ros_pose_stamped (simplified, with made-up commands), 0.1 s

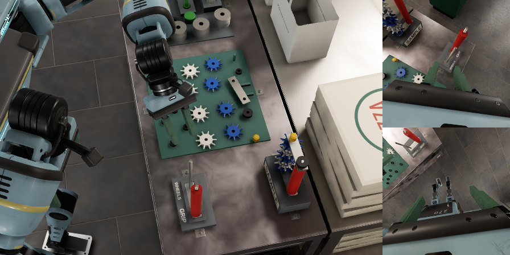R 335 -145 403, 0 1 -100, 0 -100 -1, 110. L 503 112 177, 42 -46 -78, -74 -67 0, 37. Base. Camera 658 -548 1334, -10 51 -86, 98 21 0
right_pose: {position: {x: 0.3354, y: -0.1448, z: 0.4034}, orientation: {x: -1.000, y: 0.000, z: -0.001, w: 0.003}}
right_gripper: {position: 0.1100}
left_pose: {position: {x: 0.5026, y: 0.1122, z: 0.1767}, orientation: {x: 0.862, y: -0.384, z: 0.302, w: 0.135}}
left_gripper: {position: 0.0373}
base: {forward: 0.0000, left: 0.0000, turn_left: 0.000}

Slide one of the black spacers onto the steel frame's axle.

right_pose: {position: {x: 0.3359, y: -0.1448, z: 0.4032}, orientation: {x: -1.000, y: 0.001, z: 0.000, w: 0.002}}
left_pose: {position: {x: 0.4894, y: 0.1361, z: 0.1325}, orientation: {x: 0.868, y: -0.387, z: 0.283, w: 0.128}}
